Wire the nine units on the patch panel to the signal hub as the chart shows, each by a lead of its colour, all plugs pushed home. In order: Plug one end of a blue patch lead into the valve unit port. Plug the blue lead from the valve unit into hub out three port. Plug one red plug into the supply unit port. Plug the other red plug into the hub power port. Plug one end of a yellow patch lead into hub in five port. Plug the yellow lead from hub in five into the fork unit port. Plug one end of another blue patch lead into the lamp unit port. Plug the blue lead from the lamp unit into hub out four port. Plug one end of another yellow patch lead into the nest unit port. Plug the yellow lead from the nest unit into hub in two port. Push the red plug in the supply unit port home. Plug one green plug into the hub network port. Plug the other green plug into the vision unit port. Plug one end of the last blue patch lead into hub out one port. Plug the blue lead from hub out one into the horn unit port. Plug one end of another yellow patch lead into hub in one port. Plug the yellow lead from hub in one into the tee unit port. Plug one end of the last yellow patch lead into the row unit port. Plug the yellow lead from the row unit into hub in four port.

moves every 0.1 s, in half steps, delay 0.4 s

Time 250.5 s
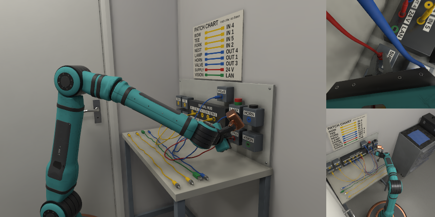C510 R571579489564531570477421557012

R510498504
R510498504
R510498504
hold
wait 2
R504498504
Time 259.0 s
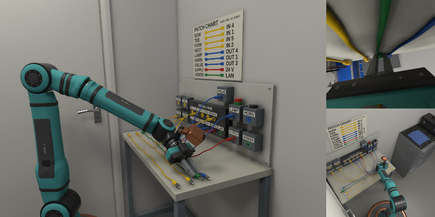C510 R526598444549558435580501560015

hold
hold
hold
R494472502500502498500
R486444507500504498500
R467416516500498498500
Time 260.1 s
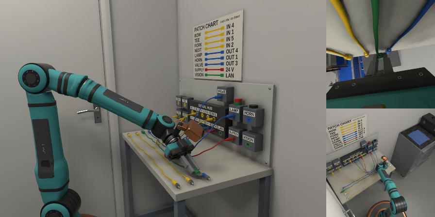C510 R523591445549557434580500560015

R419434590500448498500
R433446591502446500500
R447456592502444500500
R455460596502444500500
R463464598502444498500
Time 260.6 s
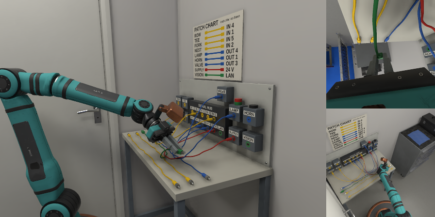C510 R507575456564557449562500578015

R471468601500444498500
R485472599500444500500
R499476598500444500500
R527480599502444500500
R555484601502444500500
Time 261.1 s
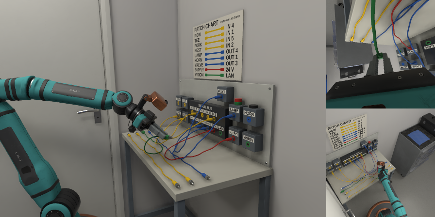C510 R497567474578557474532500595015

R591492595502448500500
R620498584502450500500
R639508569502452500500
R647514555502454500500
R652524542502462498500
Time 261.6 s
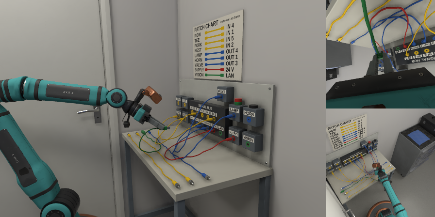C510 R499563492582557502497501600015

R651530527502474500500
R637534515500484500500
R616534504500490500500
R586528498
R558520497
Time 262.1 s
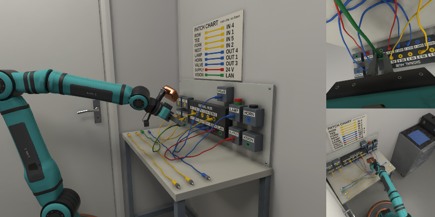C510 R524565504577558526469500595015

R536512498
R520508499
R510502498
hold
hold
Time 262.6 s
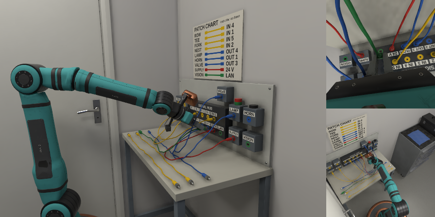C510 R544571506576558530463500593015

hold
hold
R516510507
R531524514
R547536520500500502500
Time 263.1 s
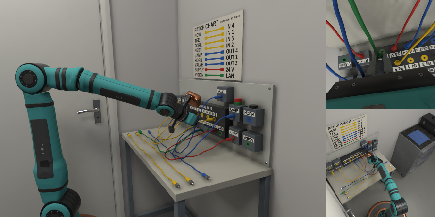C510 R546572505576558530463500593015

R553538523
R549530520
R543522516
R533512514
R527504511
R521500511
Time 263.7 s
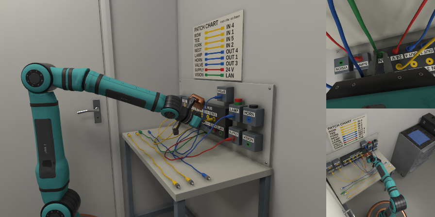C510 R553577508575559530463500593015

R520498509
R518498509
R518496509
R520498509
R520498507
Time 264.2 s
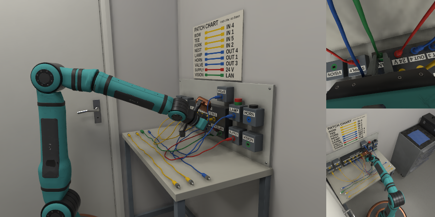C510 R559579511575559530463500593015

hold
R512498505
hold
hold
R500498500
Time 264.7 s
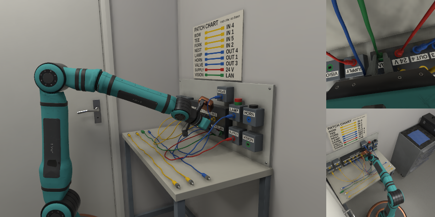C510 R562579512575559530463500593015

R496498500
R494498498
hold
hold
hold
R496498500498500502514
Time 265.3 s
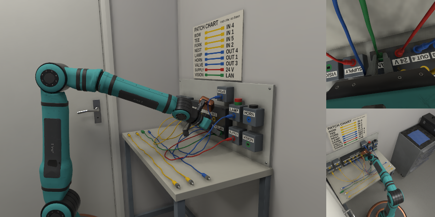C510 R562579512575559530463500593015

R496498500498500502507
hold
R496496500500500500500
R486488495
R467474488
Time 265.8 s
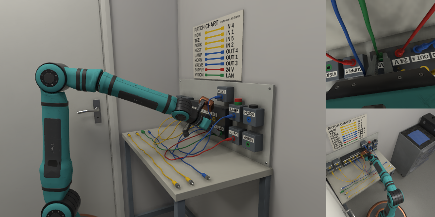C510 R562579512575559530463500593023

R437452479500500498500
R409430471
R387416472
R373412478
R366414487
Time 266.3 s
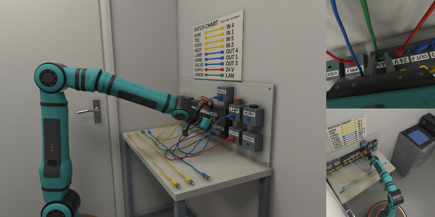C510 R560578511575559530463500593022

R362416497500500500500
R357426509500492500500
R357434521500480500500
R356448535500466500500
R357458549500454500500
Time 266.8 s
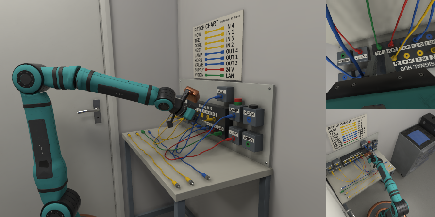C510 R539563506576558530463500593022

R360472569500448500500
R365484589500446502500
R383498600502444502500
R405506601502444502500
R425514596502444502500
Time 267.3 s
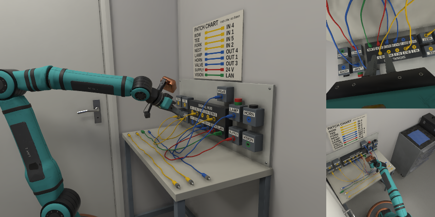C510 R513552511570558542449501586022

R439520597502442500500
R445526601502442500500
R449530610502442500500
R448532616502442502500
R450534620502442502500
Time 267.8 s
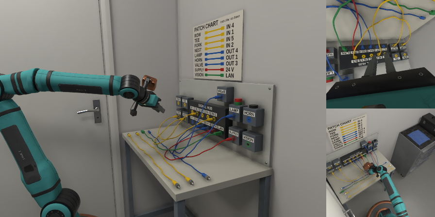C510 R493552529552558563423500563022

R450536620502442502500
R454538616502442502500
R457538608502442500500
R459538600502442500500
R459542600502444500500
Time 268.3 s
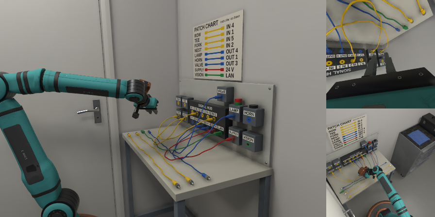C510 R483558549526558577405500532022

R459552606502450502500
R458564614502456502503
R456578620502460502500
R458582614502464500500
R463584600502468500500
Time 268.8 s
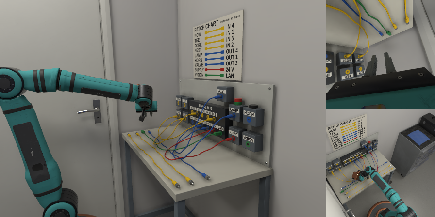C510 R475566568497558581400500497022

R470572581502472500500
R477554557502480500500
R486536537500486500500
R491522524500492500500
R495512514500494500500
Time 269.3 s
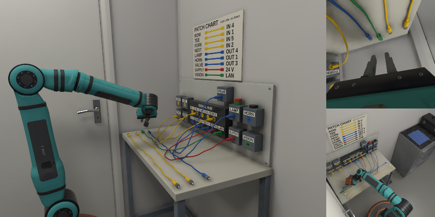C510 R468580589477558578404499473025

hold
hold
hold
hold
R496516508
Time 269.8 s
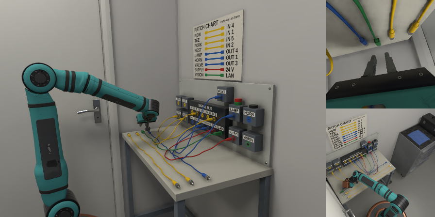C510 R465587595471558576406499465025

R493532518
R493544522
R493546522
R493540514
R496536508
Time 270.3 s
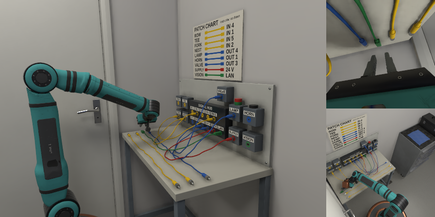C510 R465589596470558576407499464025

R496528504
R498520502
hold
hold
hold
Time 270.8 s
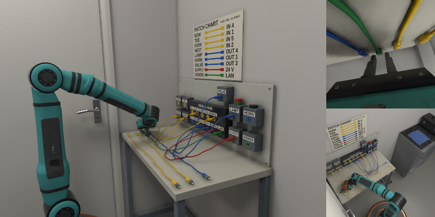C510 R464597599470558576407499464025

R498500498500500500475
hold
hold
hold
hold
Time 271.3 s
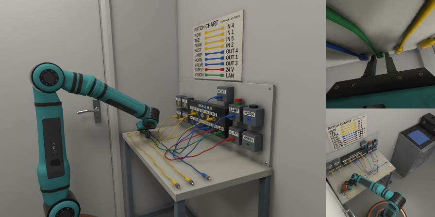C510 R464598600470558576407499464022

hold
R503476486
R509450472
R514412455
R517386443
R511366442
R499358446
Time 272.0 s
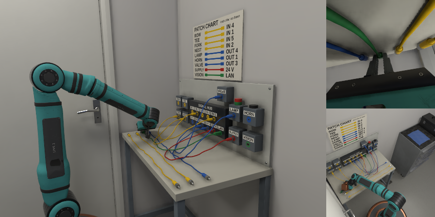C510 R464597599470558576407499464015

R487360443
R481368433500504500500
R488396417500516500500
R497426404500532500500
R508452384500544500500
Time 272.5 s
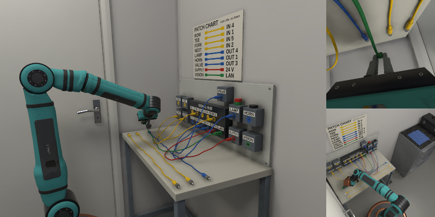C510 R467576590471558576407499464015

R514466369500550498500
R517472355500550498500
R519472349498552498500
R520474345498552500500
R522474343498552500500
